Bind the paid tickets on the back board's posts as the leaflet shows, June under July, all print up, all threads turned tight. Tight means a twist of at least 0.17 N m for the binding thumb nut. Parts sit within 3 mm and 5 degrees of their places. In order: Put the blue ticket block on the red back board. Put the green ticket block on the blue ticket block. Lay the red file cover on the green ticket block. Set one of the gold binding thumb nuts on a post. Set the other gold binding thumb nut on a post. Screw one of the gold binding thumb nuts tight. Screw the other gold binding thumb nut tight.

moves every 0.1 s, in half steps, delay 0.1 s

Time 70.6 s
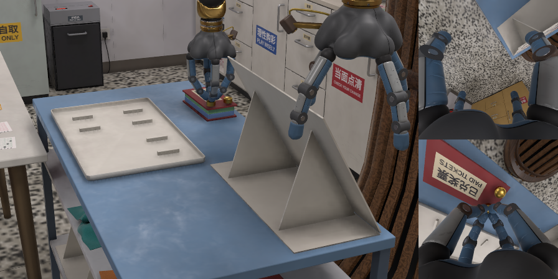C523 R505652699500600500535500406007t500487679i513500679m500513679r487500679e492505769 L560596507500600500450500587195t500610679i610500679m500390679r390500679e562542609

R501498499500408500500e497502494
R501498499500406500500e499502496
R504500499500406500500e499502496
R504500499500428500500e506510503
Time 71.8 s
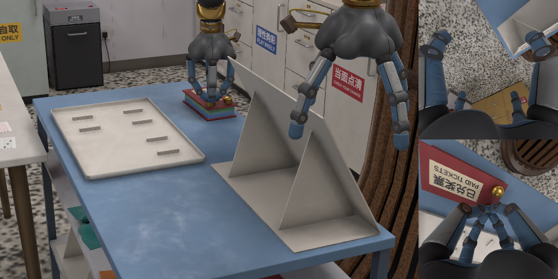C523 R505653699500600499485500401006t500487679i513499679m501513679r487501679e525535790 L560596507500600500450500587195t500610679i610500679m500390679r390500679e562542609

R504506502500612500500
R504506502501614499500i499501500
R506506500501614499500r501498501
R504506499501614501500
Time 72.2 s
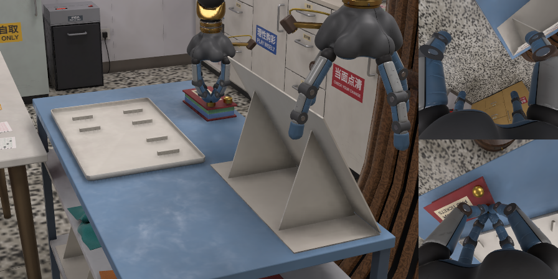C523 R504653699501600499416500446007t500487679i513500679m501513679r487501679e547552790 L560596507500600500450500587195t500610679i610500679m500390679r390500679e562542609

R504506499501612501500
R504508499500610500500
R504508499500604500500e569552456
R504508499501598499500r499497500e530526474
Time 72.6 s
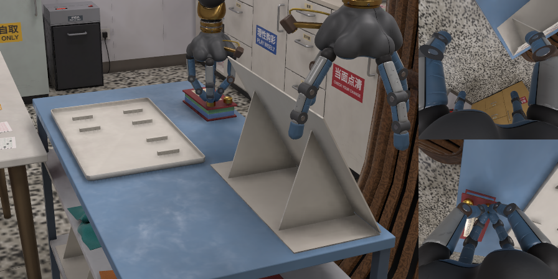C523 R505653699500600499403500526007t500487679i513500679m501513679r488501679e566565782 L560596507500600500450500587195t500610679i610500679m500390679r390500679e562542609

R504508499500596500500e506508489
R504506499500594500500e499502496
R504506499500594500500e497502497
R504506499500594500500e496502496
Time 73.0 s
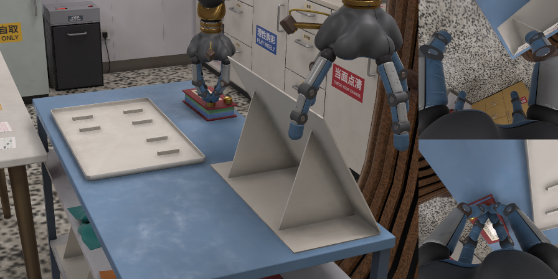C523 R504653699500600500445500583007t500487679i513500679m500513679r487501679e567566781 L560596507500600500450500587195t500610679i610500679m500390679r390500679e562542609

R504506499500594500500e496502496
R504506499500594500500r499497500e497502497
R504506499500594500500i500501500e499502496
R504506499501572501500r500497501e499502496
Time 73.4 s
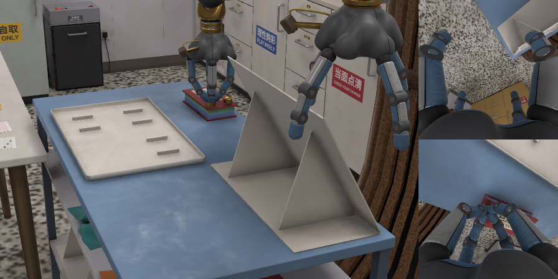C523 R505653699500600500513500599007t500487679i512499679m500513679r487499679e567566781 L560596507500600500450500587195t500610679i610500679m500390679r390500679e562542609

R504506499500534500500i500502500
hold
hold
R503500500501452501500
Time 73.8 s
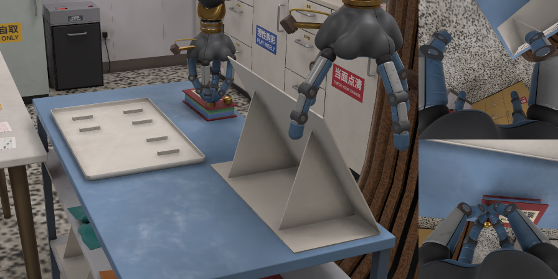C523 R505653699500600500527500596007t500487679i513500679m500513679r488500679e568566781 L560596507500600500450500587195t500610679i610500679m500390679r390500679e562542609

R503494500501406501500r499498500e414446543
R503492500500388500500i499500500r499500500
R503494500499386499500r500501500
R503496500499388499500i500499500r500501500e393424522
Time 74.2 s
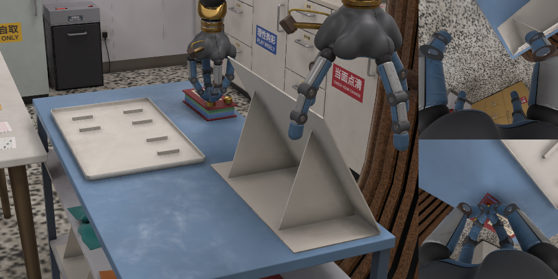C523 R505652699500600501452499588007t500486679i513501679m500513679r487499679e548553789 L560596507500600500450500587195t500610679i610500679m500390679r390500679e562542609

R503498500497388500500
R504498499499386499500
R504498499499388499500e393416486
R501498499499388499500
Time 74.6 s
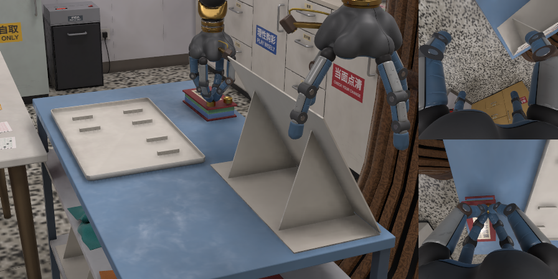C523 R505652699500600500402500521007t500486679i513500679m500513679r487500679e525536790 L560596507500600500450500587195t500610679i610500679m500390679r390500679e562542609

R500498500499388499500
R503496500499388499500e403418454
R503496500500388500500
R503498500500388500500e411420430
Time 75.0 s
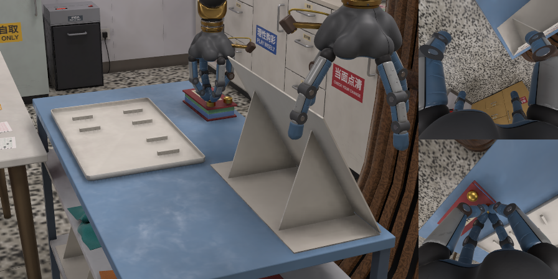C523 R505652699499600500421499439007t500486679i513500679m500513679r487500679e505518782 L560596507500600500450500587195t500610679i610500679m500390679r390500679e562542609

R503498500501390499500
R501496499501398499500e438438429
R503496500500404497500e470468460
R504498502499406499500e489490483
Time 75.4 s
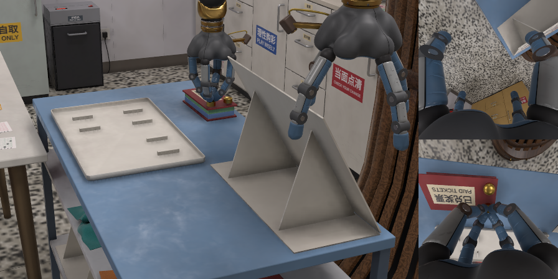C523 R505652699500600500488500401007t500486679i513500679m500513679r487500679e492506769 L560596506500600500450500587195t500610679i610500679m500390679r390500679e562542609

R504498502500408500500e497500494
R503498500500408500500e497502494
R501498499500408500500e499502496
R501500499500408500500e499502496
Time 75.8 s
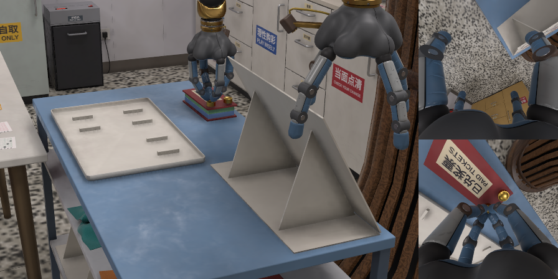C523 R505652699500600500556500417007t500486679i513500679m500513679r487500679e492505769 L560596507500600500450500587195t500610679i610500679m500390679r390500679e562542609

R503498497500408500500e497502491
R504498499501406501500e497502494
R503502500e512518513
R503510500500528500500e544554546
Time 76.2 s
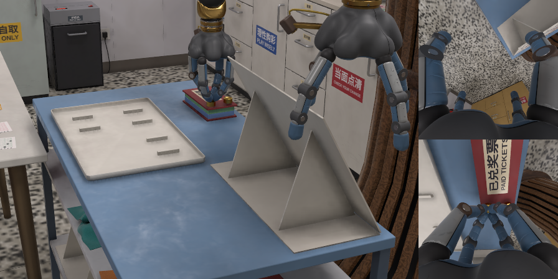C523 R505653699500600501593500463007t500486679i513500679m500513679r487500679e493507770 L560596507500600500450500587195t500610679i610500679m500390679r390500679e562542609

R503510503500590500500e569576567
R504506502499612501500e579582565
R503506500500614503500
R503506500501614501500r502500499
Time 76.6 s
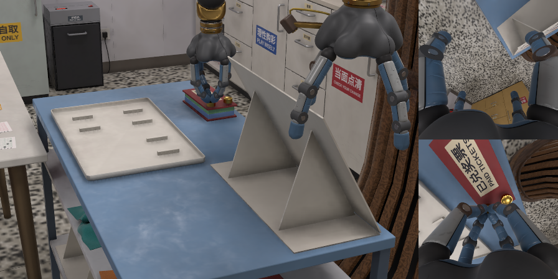C523 R505653699501600500542500409007t500486679i512499678m500513678r485500680e510523784 L561596507500600500450500587195t500610679i610500679m500390679r390500679e562542609

R503506500501614501500i501502501
R503506500501614501500r503500498
R503506500501612501500m500500501
R504506502501612501500r504500498
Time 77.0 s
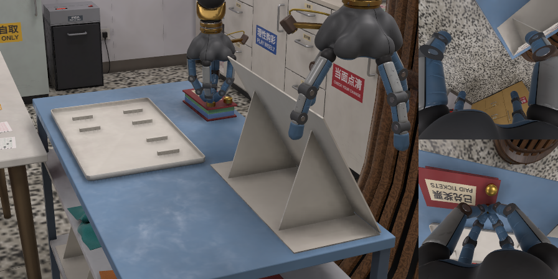C523 R505653699501600500459500409006t500486679i512499679m500513679r485500680e531541791 L560596507500600500450500587195t500610679i610500679m500390679r390500679e562542609

R504506502501614501500i501503501r504500498
R504506502501614501500r504500498
R506506500501614501500r505500497
R504506499503614500500
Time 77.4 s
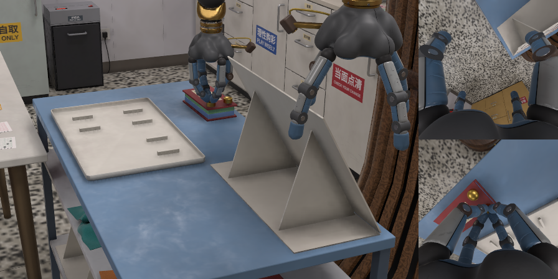C523 R505653699500600499404500472007t500487679i513500679m501513679r486500679e554557788 L560596507500600500450500587195t500610679i610500679m500390679r390500679e562542609

R504508499501610499500
R504506499500602500500i500501500m499500500e559542460
R506506500503596500500r501500500e522518479
R504506499501594499500i500500499r500500501e500506492
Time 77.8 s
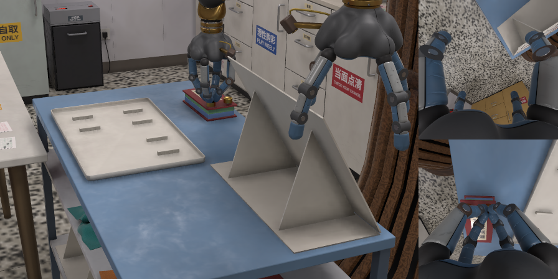C523 R505653699500600499412500548007t500487679i513500679m501513679r488500678e568566781 L560596507500600500450500587195t500610679i610500679m500390679r390500679e562542609

R504506502500594500500r499500501e496502496
R504506502500594500500e496500496
R504506502500594500500i499500500m498500500e496502496
R504506499500594500500i499500500m497500500e496502496
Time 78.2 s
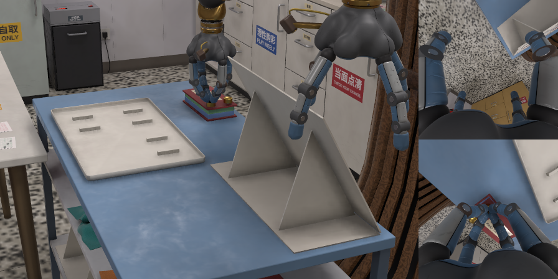C523 R505653699500600500465500594006t500487679i514500679m502513679r488500678e567566781 L560596507500600500450500587195t500610679i610500679m500390679r390500679e562542609

R504506499500594500500e496502496
R504506499500592500500r498499501e497502497
R504506499500562500500m497500500e499502496
R504506499500524500500m496500500
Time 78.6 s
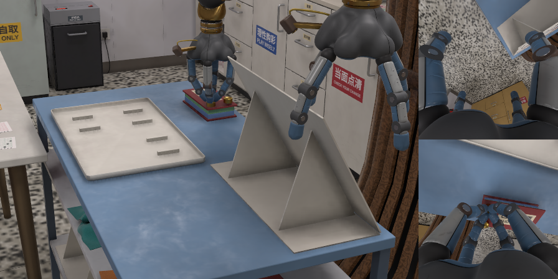C523 R505653699500600500526500597007t500487679i513500679m501513679r488500678e567566781 L560596507500600500450500587195t500610679i610500679m500390679r390500679e562542609

Rr498499502
Rr497499502
R504506499500496500500m498500500
R506500500500462500500m499500500
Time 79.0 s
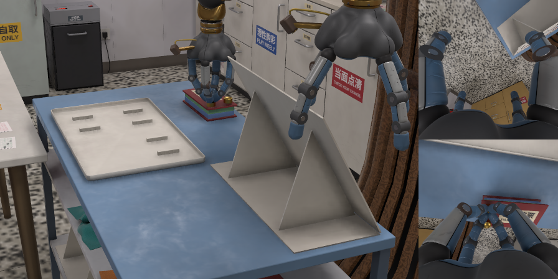C523 R505653699500600500527500596007t500487679i513500679m500513679r488500678e567566781 L560596507500600500450500587195t500610679i610500679m500390679r390500679e562542609

R506494500500418500500m500499500r497499502
R503492500499392501500i499500500m501500500r499500500e400434543
R500494500499388501500r501500499e392426537
R501496501499388499500
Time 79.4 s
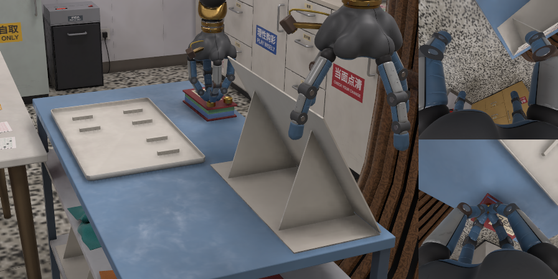C523 R505653699499600500456499590007t500487679i513500679m500513679r486500679e549553789 L560596507500600500450500587195t500610679i610500679m500390679r390500679e562542609

R503498500499388499500
R504498499499388499500e392420501
R504496499499388499500
R501496499499388499500
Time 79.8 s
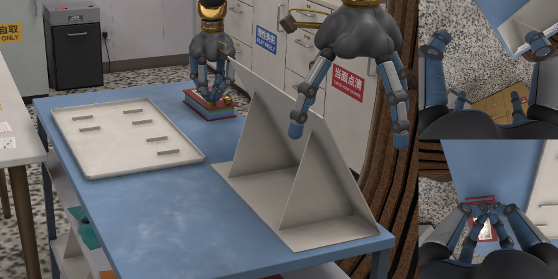C523 R505653699500600500403500525007t500487679i513500679m500513679r486500679e526537790 L560596507500600500450500587195t500610679i610500679m500390679r390500679e562542609

R503498500499388499500e399416467
R501498501500388500500
R500498500500390500500
R501498499499390499500e411418433
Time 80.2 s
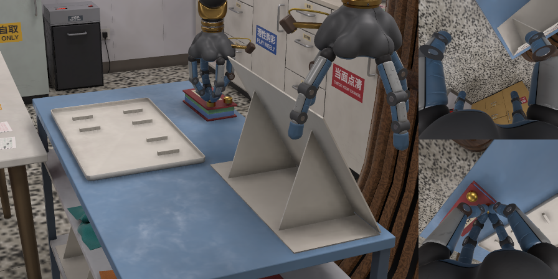C523 R505653699499600500418500443007t500487679i513500679m500513679r486500679e506519782 L560596507500600500450500587195t500610679i610500679m500390679r390500679e562542609

R503498500500388497500
R503496500501394499500e434434428
R503496500500404500500e466466455
R503498500500408500500e488490481
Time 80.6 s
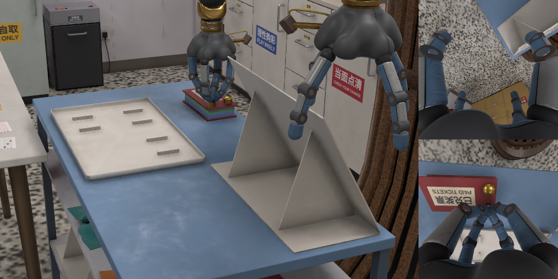C523 R505652699500600500484500401007t500487679i513500679m500513679r486500679e493506769 L560596506500600500450500587195t500610679i610500679m500390679r390500679e562542609

R503498500500408500500e496500493
R503498500500408500500e497500494
R503498500500406500500e497500494
R504500499500406500500e497502491
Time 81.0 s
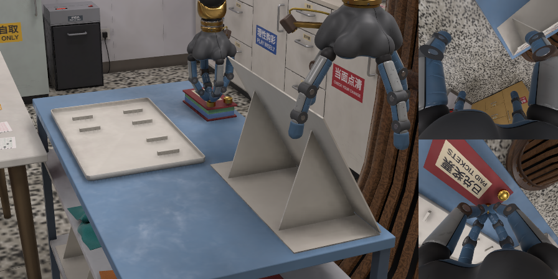C523 R505652699500600500553500415007t500487679i513500679m500513679r486500679e492505769 L560596507500600500450500587195t500610679i610500679m500390679r390500679e562542609

R503500497500408500500e499502496
R501498499500408500500e500502497
R503500500500434500500e510514510
R504506502501512501500
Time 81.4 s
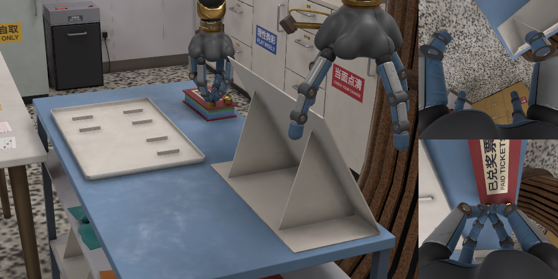C523 R505653699501600500593499463007t500487679i513500679m500513679r486500679e493507770 L560596507500600500450500587195t500610679i610500679m500390679r390500679e562542609

R504510502501582501500
R504506499500608500500r501500500
R503506500500614500500r502500499
R503506500501614501500i501501500
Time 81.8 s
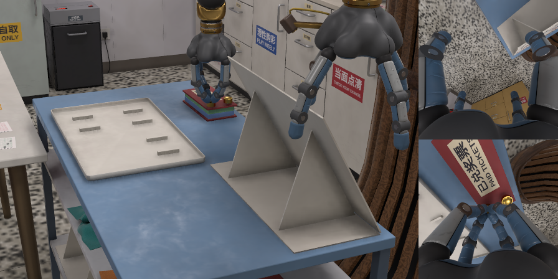C523 R505653699501600500546499411007t500487679i512499679m500513679r485500680e509522783 L560596507500600500450500587195t500610679i610500679m500390679r390500679e562542609

R503506500501614501500
R503506500500614503500r503500498
R503506500501614501500r504500498
R504506502501614501500m499500501
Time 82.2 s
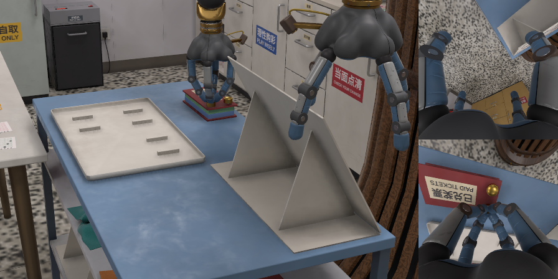C523 R505654699501600499463500407006t500487679i513499678m501513678r485500679e530540791 L560596507500600500450500587195t500610679i610500679m500390679r390500679e562542609

R504506502501612501500
R504506502501612501500i500501501r505500498e608584480
R504506502503614500500i500501500
R506506500503614500500m498501501
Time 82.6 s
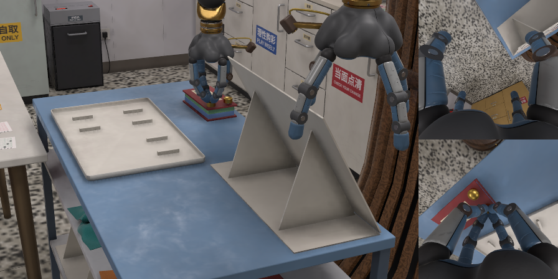C523 R505653699500600499405500467006t500487679i513500679m501513679r486500680e554557788 L560596507500600500450500587195t500610679i610500679m500390679r390500679e562542609

R506506500501612499500r505500498
R504506499501604499500e562544460
R504506499503596500500m497501500r505500497e523520478
R504506499501594501500e502506490
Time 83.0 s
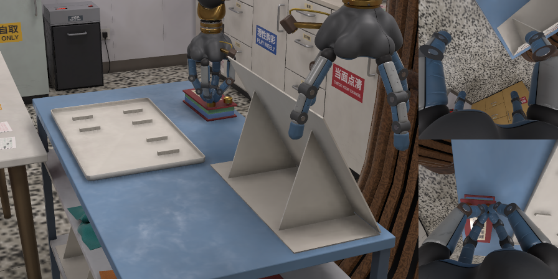C523 R505653699500600500410500544006t500487679i513500679m501513679r486500680e567566781 L560596507500600500450500587195t500610679i610500679m500390679r390500679e562542609

R504506499500594500500e497502494
R503506500500594500500r506500497e496502496
R504506499500594500500i499500500m497500501e496502496
R504506499500594500500e496502496
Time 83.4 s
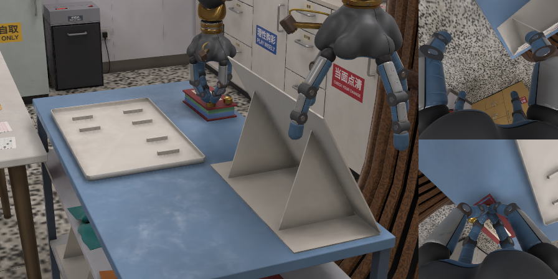C523 R505654699500600500461500592006t500487679i513500679m501513679r486500680e567566781 L560596507500600500450500587195t500610679i610500679m500390679r390500679e562542609

R504506499500594500500e496502496
R504506499500594500500r507500496e499502496
R504506499500570500500m496501501e499502496
R504506499500532500500
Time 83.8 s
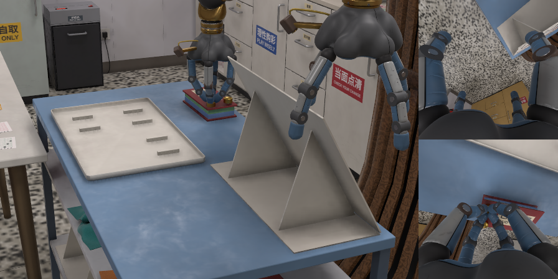C523 R505654699500600501524500597006t500487679i513500679m501512679r486500680e567566781 L560596507500600500450500587195t500610679i610500679m500390679r390500679e562542609

Rr508501496
hold
hold
R504502499499470499500r509501495
R504494499499422499500i500501501m496503501r508501495
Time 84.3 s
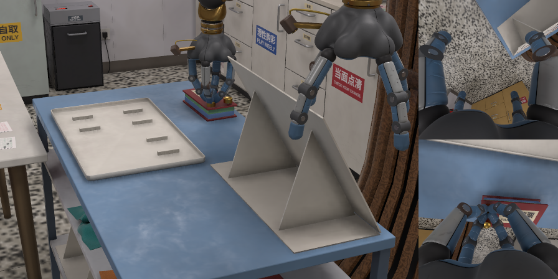C523 R505654699500600501525499597006t500487679i513500679m500512679r486500679e566565782 L560596507500600500450500587195t500610679i610500679m500390679r390500679e562542609

R503492500499392501500t500494500i506500500m498508500r500501496e400434546
R501494501499384501500t500490500i510500500m501510499r490500500
R501496501499382499500r488500502
R503498500499382499500r490500503
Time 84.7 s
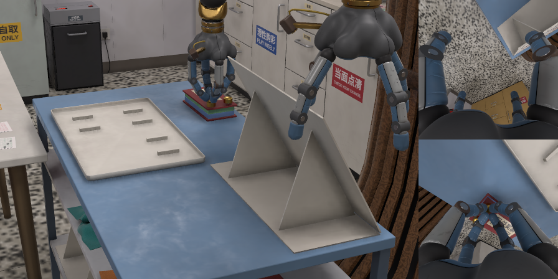C523 R505653699499600500448499585021t500479679i519500679m499520679r484500676e544550790 L560596507500600500450500587195t500610679i610500679m500390679r390500679e562542609

R504498499499382499500m501502500e387416500
R503496497499384499500m501500500
R501496499499384499500e390414475
R503498500499384499500
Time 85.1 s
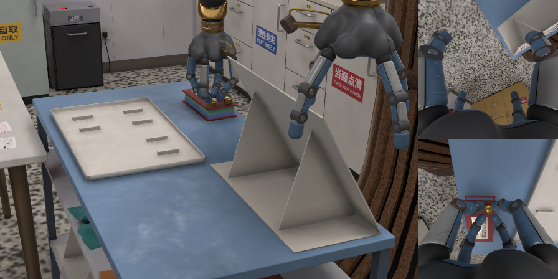C523 R505653699500600500401500512027t500477679i523500679m500523679r477500679e520532789 L560596507500600500450500587195t500610679i610500679m500390679r390500679e562542609

R501498501500384500500e399414453
R501498501500384500500
R501496499500384497500
R503496500500384497500e415418415
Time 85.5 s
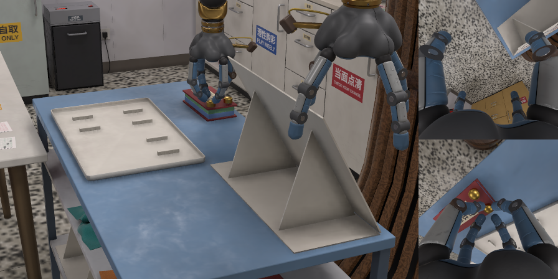C523 R505653699499600500428500430027t500477679i523500679m500523679r477500679e500514778 L560596507500600500450500587195t500610679i610500679m500390679r390500679e562542609

R501498499500392500500e439440431
R501498499500402500500e474474467
R504498502501406499500e492494489
R503498503500408500500e496498493
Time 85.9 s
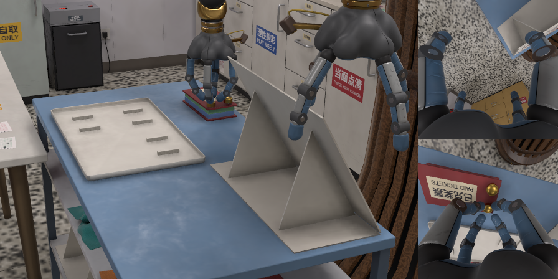C523 R505653699500600500501500400027t500477679i523500679m500523679r477500679e492506769 L560596506500600500450500587195t500610679i610500679m500390679r390500679e562542609

R503498500500408500500e497500494
R504498499500408500500e497502491
R503498497500408500500e497502491
R501500499500408500500e500504497
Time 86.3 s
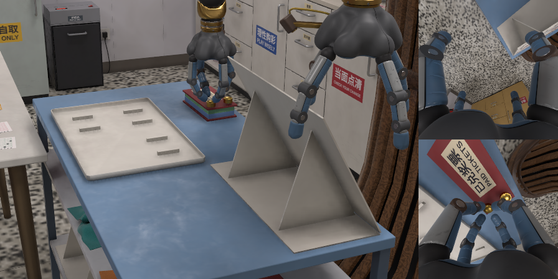C523 R505653699500600500566500425027t500477679i523500679m500523679r477500679e492506769 L560596507500600500450500587195t500610679i610500679m500390679r390500679e562542609

R503504500500408500500e501506499
R506506500500406500500e503512497
R503506500500406500500e503512497
R503506500499408501500e503510497
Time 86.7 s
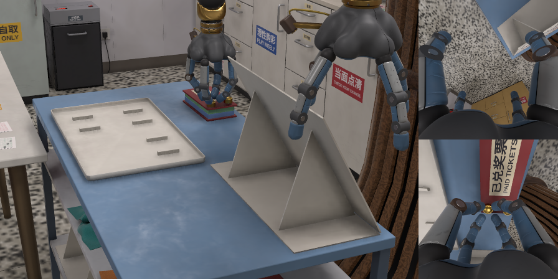C523 R505654699501600500599499487027t500477679i523500679m500523679r477500679e493507769 L560596507500600500450500587195t500610679i610500679m500390679r390500679e562542609

R503506500499418501500t500503500i496500500m500497500r503500500e502508496
R503502500501452501500t500505500i494500500m500496500r505500500e501506499
R501500499501484501500t500505500m500495500
Rt500501499i498500498m500499499r501500499
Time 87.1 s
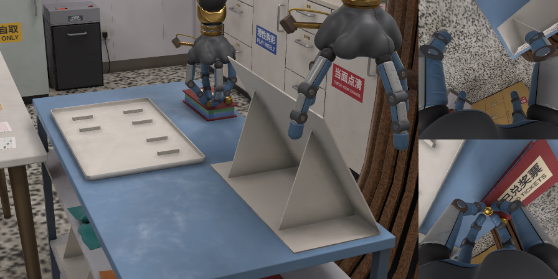C523 R505655699500600500594500534021t500480679i519500680m500520679r480500679e493508769 L560596507500600500450500587195t500610679i610500679m500390679r390500679e562542609

Rt500504497i492499495m500494496r507500496
hold
R504498499500512500500t500505498i493500497m500494497r507500497
R504500499500552500500m500496499
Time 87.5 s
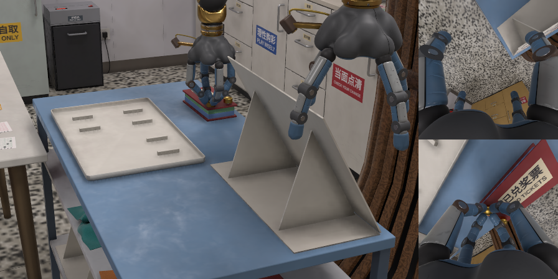C523 R505655699500600501594500533012t500483677i516500677m500515676r483500677e494509770 L560596507500600500450500587195t500610679i610500679m500390679r390500679e562542609

R503502500500592500500i494500498m500497499
R503502500500608500500t500502499i493501497m499496498r505500497
R503502500499610501500t500502499i493501497m499495498r506500497
R503502500499612501500t500503499i492501496m500494497r508500496e592584550
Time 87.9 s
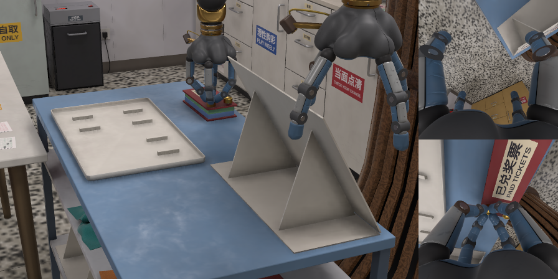C523 R505655699501600500595499468008t500487676i514499677m500515676r485500677e509523783 L560596507500600500450500587195t500610679i610500679m500390679r390500679e562542609

R503502500501612501500t500503499i491501495m500493496r509500495
R501506499501612501500t500503498i490501494m500492495r510500494
R503510500501612501500t500504498i489501494m500490495r512500494
R503512500500612500500t500505497i487501493m500490494r513500493e605588502
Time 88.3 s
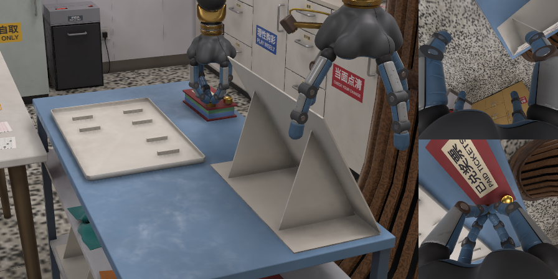C523 R505655699501600500539500408008t500487676i514499677m500514676r484500677e530540790 L560596507500600500450500587195t500610679i610500679m500390679r390500679e562542609

R501516501500610500500t500506496i486501492m500489493r514500492e608588491
R503520503501610501500t500507496m500488493r515500492
R504522502501612501500i484501491m500486492r516500491
R504522502501612499500t500508495i483501490m500485491r517500490
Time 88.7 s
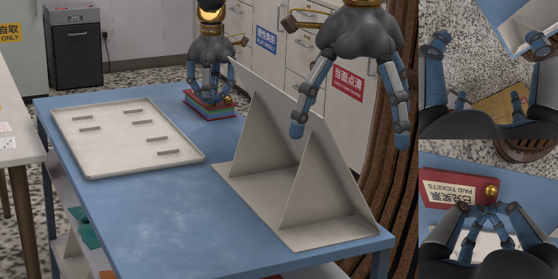C523 R505655699500600499458499409007t500487676i514499677m500514676r484500677e553557788 L561596507500600500450500587195t500610679i610500679m500390679r390500679e562542609

R504522502501610499500e596568450
R504522502501604499500e573552455
R504522502501596499500e533526474
R504522502501594499500t500509494i482501489m500484490r518500489e506510489
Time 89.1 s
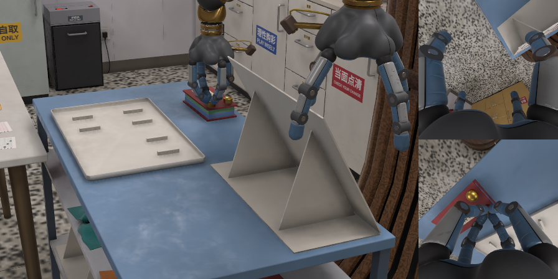C523 R504655699500600499406500467007t500487676i514499677m500514676r484500677e567566781 L561596507500600500450500587195t500610679i610500679m500390679r390500679e562542609

R504522502500594500500e500504494
R506522503500594500500e500504494
R507522502499594499500t500511494i480504488m497482489r520498488e500504494
R506520500499594499500t500511493i479506487m496481488r521495487e499504493
